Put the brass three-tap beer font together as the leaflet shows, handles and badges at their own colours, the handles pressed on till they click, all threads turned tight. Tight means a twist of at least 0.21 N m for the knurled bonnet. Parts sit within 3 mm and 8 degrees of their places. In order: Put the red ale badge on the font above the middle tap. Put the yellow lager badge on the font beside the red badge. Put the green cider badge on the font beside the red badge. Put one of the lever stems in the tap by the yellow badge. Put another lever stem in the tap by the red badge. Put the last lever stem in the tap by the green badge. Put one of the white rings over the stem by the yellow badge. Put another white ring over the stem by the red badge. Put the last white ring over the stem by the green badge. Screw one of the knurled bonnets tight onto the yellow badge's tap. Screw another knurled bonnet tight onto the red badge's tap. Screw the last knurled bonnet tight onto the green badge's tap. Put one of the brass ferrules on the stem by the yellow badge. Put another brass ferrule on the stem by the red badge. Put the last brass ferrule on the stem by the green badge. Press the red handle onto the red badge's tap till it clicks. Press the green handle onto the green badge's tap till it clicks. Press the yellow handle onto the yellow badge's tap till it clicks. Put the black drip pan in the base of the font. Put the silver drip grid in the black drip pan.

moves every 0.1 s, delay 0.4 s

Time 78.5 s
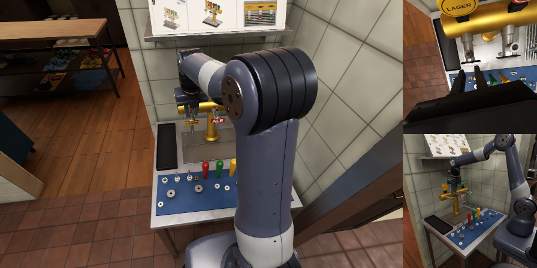C548 R487625382495598517596500529024e519539300 E492547

R485539467500491500500
R485540466500491500500
R486538467500491501500
R487538470499491501500
R489534477499493500500
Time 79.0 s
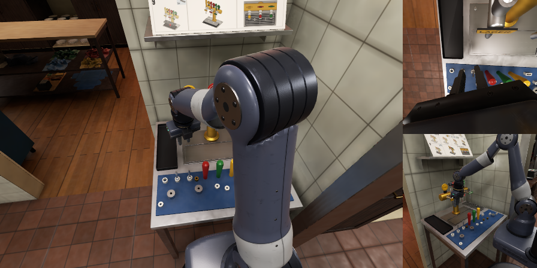C548 R479646364492598516589499545024e516537295 E492547

R493525486500496500500
R497515494
R500506498
R501501500
hold
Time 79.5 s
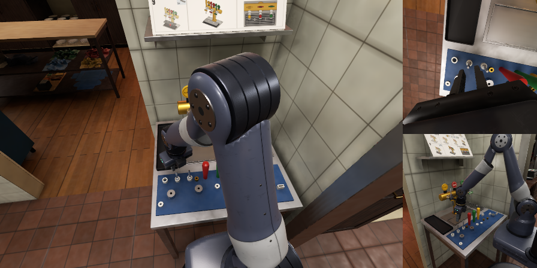C548 R472666349490599514581500558024e509541299 E492547

R501500500
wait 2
R501504500
R500510501
R499517502
R499520503
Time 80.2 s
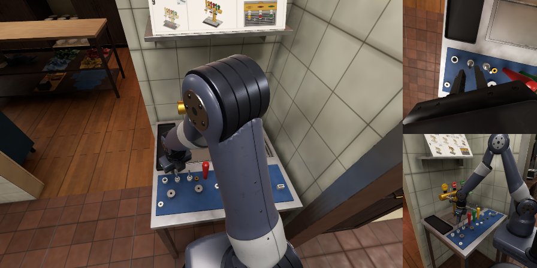C548 R472669348490598514581500558024e506542301 E492547

R499517502
R500511501
hold
hold
R501499500
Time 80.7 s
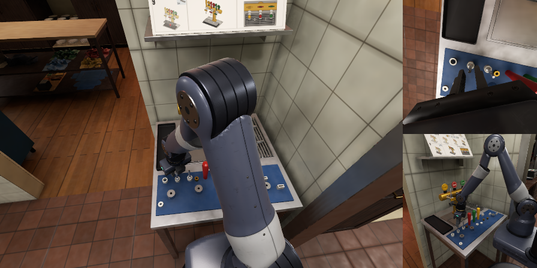C548 R471676349490598514581500558024e503546305 E492547

R501500500500499500483
hold
hold
hold
hold
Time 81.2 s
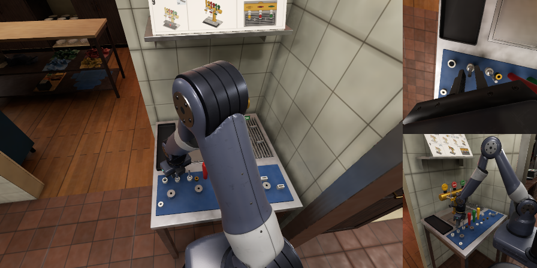C548 R471679350490598514581500558023e502548307 E492547

hold
R501499499500500500497
hold
hold
hold
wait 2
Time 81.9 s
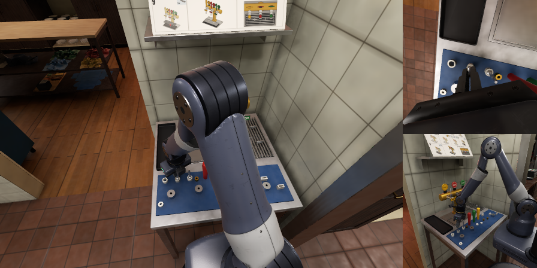C548 R471679350490598514581500559006e502548308 E492547

R501494500
R501487501
R505477504500502501500
R510470509500503501500
R516463515500505500500
R521460520500507500500
R524460523500507500500
R525460524500507500500
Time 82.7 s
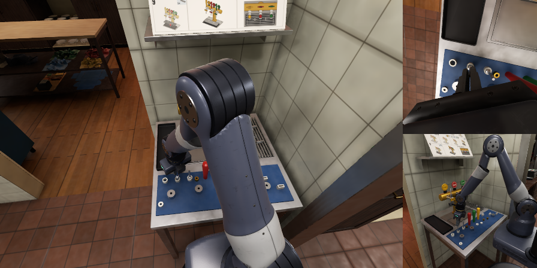C548 R472674350490598514581500558006e504545305 E492547

R525459524500508499500
R525459524500508499500
R525460524500508500500
R524460523501508500500
R525459523501507500500
